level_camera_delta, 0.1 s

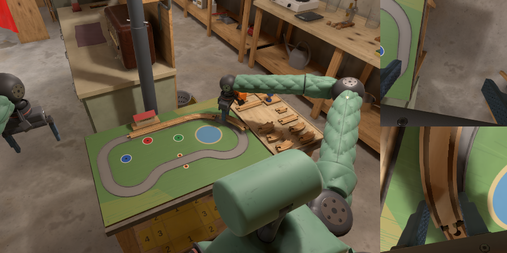R 174 917 1067, 0 100 0, -47 0 -88, 39. L -505 603 582, 0 100 0, -91 0 -42, 110. Base. Camera 965, -1 68 73, 100 2 0

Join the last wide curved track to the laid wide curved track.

R495501502500500500486 L500500500500500500500 B500500500
